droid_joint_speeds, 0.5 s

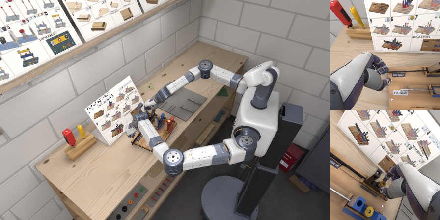R joints 92 20 -107 76 62 -57 69, 693 -63 98, -1 1 -100, 100 1 -1, 4, tips 15 36 124, 15 65 125, 7 45 62, -10 43 56, -22 42 50. L joints 86 36 -88 77 76 -62 67, 690 153 148, -13 -40 -91, -94 -25 24, 18, tips 15 -31 124, 21 -64 125, 4 -63 125, -12 -64 122, -27 -66 110. Torso joints 727. Base. Camera 172 970 1253, 26 -67 -70, -93 -36 -1

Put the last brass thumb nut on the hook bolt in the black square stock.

[-0.05, -0.33, 0.00, -0.28, -0.08, -0.69, 0.99, 1.00, -0.002, -0.004, 0.001, -0.002, 0.004, 0.001, 0.000, 0.000, 0.000, 0.000, 0.000, 0.000, 0.000, 0.000, 0.000, -0.01, 0.00, 0.00, 0.00, -0.01, 0.01, 0.00, 0.81, 0.000, 0.000, 0.000, 0.000, 0.000, 0.000, 0.000, 0.000, 0.000, 0.000, 0.000, 0.000, 0.000, 0.000, 0.000, 0.008, 0.000, 0.000, 0.000]
